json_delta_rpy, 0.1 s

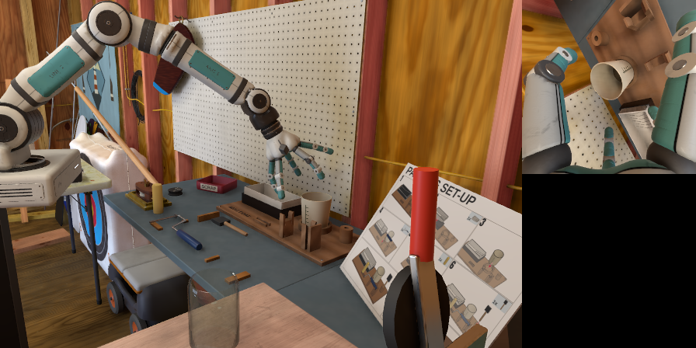R 810 -51 168, 52 -13 -84, -36 87 -35, 146, tips 0 -81 147, 113 -37 129, 47 65 147, -48 66 147, -113 -37 129. Base. Camera 462 -1102 480, 20 94 -26, 98 -21 2

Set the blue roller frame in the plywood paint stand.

{"arm": {"position": {"x": -11.2, "y": -0.5, "z": -1.0}, "rotation": {"roll": 3.8, "pitch": -0.9, "yaw": -2.3}, "grip": 0.82, "thumb": {"thumb_x": 0.0, "thumb_y": 1.1, "thumb_z": 0.1}, "middle": {"middle_x": -2.1, "middle_y": -2.7, "middle_z": 0.0}, "ring": {"ring_x": 1.7, "ring_y": -3.4, "ring_z": 0.0}}}
